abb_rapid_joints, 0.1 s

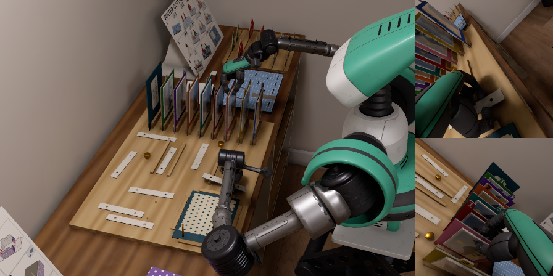R joints 63 70 -48 110 66 -67 26, 543 -295 979, 3 0 -100, 98 18 3, 0, tips 15 39 125, 24 54 126, 7 54 126, -10 41 57, -21 41 52. L joints 61 38 -76 114 58 -54 -10, 415 -27 821, 16 2 -99, -18 98 -1, 8, tips 18 -30 107, 19 -62 109, 6 -44 65, -10 -41 58, -22 -41 52. Torso joints 238. Base. Camera -58 1115 1923, 35 -72 -60, -90 -44 0
T_ROB_R: MoveAbsJ [62.8,70.3,-47.6,110.3,66.0,-67.1,26.2], vmax, fine, tool0;
T_ROB_R: g_MoveTo 0.3;
T_ROB_R: Set_thumb [15.2,38.9,124.6];
T_ROB_R: Set_index [24.1,54.2,125.6];
T_ROB_R: Set_middle [7.2,54.0,125.7];
T_ROB_R: Set_ring [-9.5,41.1,57.2];
T_ROB_R: Set_little [-21.4,40.8,52.2];
T_ROB_L: MoveAbsJ [60.9,38.0,-75.7,114.0,57.5,-54.2,-10.2], vmax, fine, tool0;
T_ROB_L: g_MoveTo 8.1;
T_ROB_L: Set_thumb [18.1,-29.9,106.9];
T_ROB_L: Set_index [18.6,-62.2,108.6];
T_ROB_L: Set_middle [6.5,-43.7,64.7];
T_ROB_L: Set_ring [-9.7,-41.1,57.7];
T_ROB_L: Set_little [-21.6,-41.0,52.5];
Set_torso [238.1];
Set_base [0.0,0.0,0.0];

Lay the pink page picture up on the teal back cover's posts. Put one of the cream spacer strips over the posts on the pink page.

T_ROB_R: g_MoveTo 0.2;
T_ROB_R: Set_thumb [17.2,52.9,119.6];
T_ROB_R: Set_index [22.4,48.9,123.4];
T_ROB_R: Set_middle [6.2,47.2,122.7];
T_ROB_R: Set_ring [-10.2,42.6,55.7];
T_ROB_R: Set_little [-21.7,41.6,50.7];
T_ROB_L: g_MoveTo 0.0;
T_ROB_L: Set_thumb [17.4,-34.9,103.8];
T_ROB_L: Set_index [19.0,-54.9,105.0];
T_ROB_L: Set_middle [6.5,-44.7,63.2];
T_ROB_L: Set_ring [-9.7,-41.7,56.6];
T_ROB_L: Set_little [-21.5,-41.5,51.4];
Set_base [-0.1,0.1,0.0];
